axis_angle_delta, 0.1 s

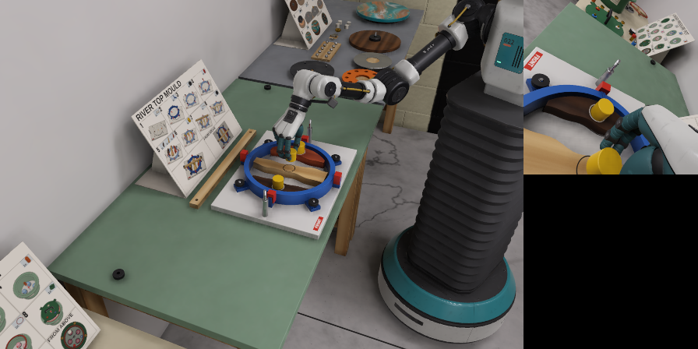R 659 -350 108, -1 0 -100, 99 17 -1, 27, tips 15 23 124, 24 66 126, 6 66 125, -10 43 56, -22 42 51. Base. Camera 1535 493 970, -53 -59 -61, -74 67 -1

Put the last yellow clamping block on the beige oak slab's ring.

position: 0.0 0.1 -1.2; rotation: 0.45 -0.51 0.73 0.6; gripper: 1.2; thumb: 0.1 1.2 -0.2; index: -0.1 -0.7 -0.1; middle: 0.0 -0.5 -0.2; ring: 0.0 0.0 0.0; little: 0.1 -0.1 0.1
base: 0.0 0.0 0.0
